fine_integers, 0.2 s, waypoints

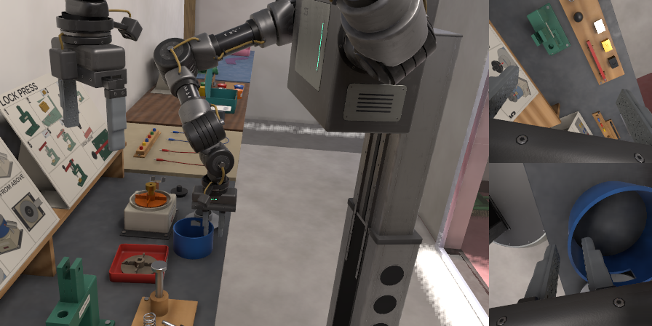R 319 -49 58, 0 0 -100, 99 -15 0, 26. L 532 341 468, 0 0 -100, -64 77 0, 110. Base. Camera 410 965 685, -14 -91 -39, -99 13 7
31938,-4892,5759,23845,20448,-63,2644,53224,34094,46789,10762,-29502,-21,11000,0,0,0

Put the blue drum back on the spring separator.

31972,-4910,5840,23841,20446,-56,45,53226,34090,46782,10760,-29499,-25,11000,-2,-1,1
